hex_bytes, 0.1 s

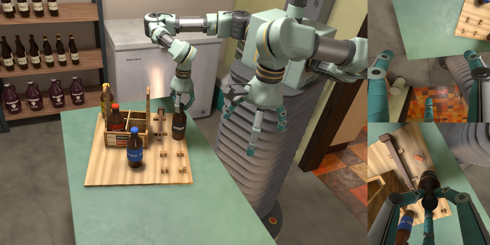R 43 691 1008, 1 100 0, 69 0 -73, 21, tips 0 -16 146, 17 10 145, -17 10 146. L 213 449 579, 0 100 1, -71 0 70, 142, tips 0 82 147, 71 -41 147, -71 -41 147. Base. Camera 860, 5 61 79, 100 -8 0

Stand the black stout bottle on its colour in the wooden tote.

8008007E6800800800F4E800800800800800800800800800800800800800800800000800800800800800800800800800800800800
